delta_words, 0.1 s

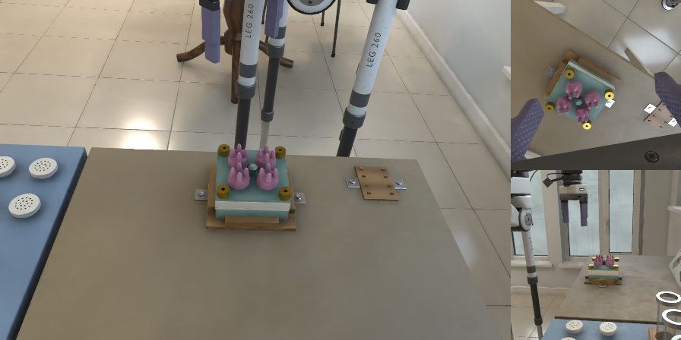R 5 267 545, 1 100 0, 69 0 73, 110. Base. Camera 489, 6 69 72, 100 -8 0

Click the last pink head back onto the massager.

done
